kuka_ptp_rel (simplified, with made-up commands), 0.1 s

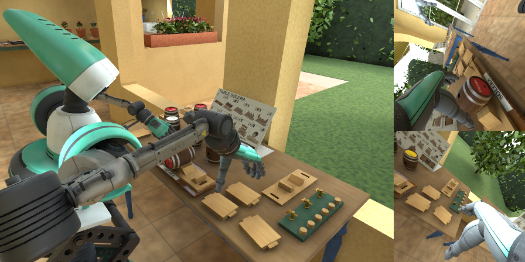R joints 73 137 -45 136 116 -57 9, 323 -403 306, 0 0 -100, 100 0 0, 96, tips 15 -12 123, 21 106 124, 4 106 125, -13 107 122, -28 104 102. L joints 98 73 -100 134 80 -29 -36, 441 96 143, 50 -12 -86, -1 99 -14, 96, tips 15 12 123, 21 -106 124, 4 -107 125, -13 -107 122, -28 -104 102. Torso joints 204. Base. Camera -99 -756 712, 57 69 -44, 78 -63 2

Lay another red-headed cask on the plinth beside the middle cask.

; hold
